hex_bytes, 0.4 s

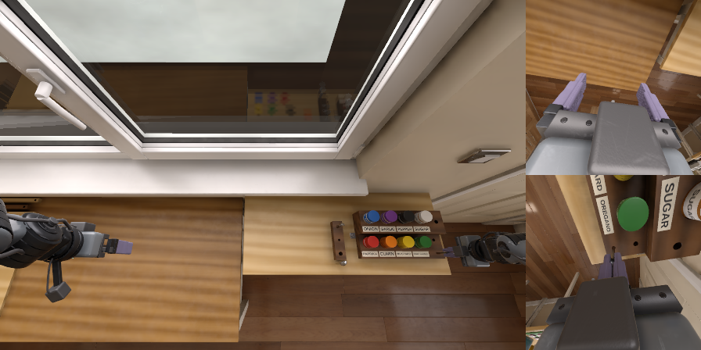R 680 890 42, 0 100 0, 0 0 100, 6. L -388 601 39, 0 100 0, 100 0 0, 94. Base. Head 0 69. Camera 987, 0 93 36, 100 0 0

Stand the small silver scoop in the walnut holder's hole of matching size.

803809850800800800B90800800800800800800000800800800800800
